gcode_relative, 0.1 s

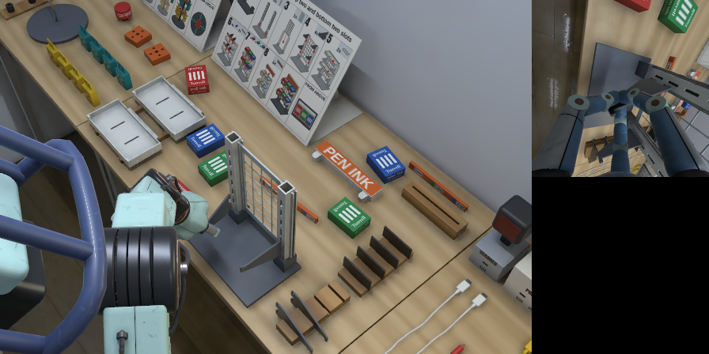R 397 473 965, 43 12 -90, 89 -25 39, 0, tips 0 -8 144, 5 1 144, -8 5 145. Base. Camera 36 -184 2062, 39 48 -79, 77 -64 -1

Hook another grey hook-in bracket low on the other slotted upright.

G91 G1 X2.6 Y3.0 Z0.9 A0.0 B0.0 C-0.5 S21.6
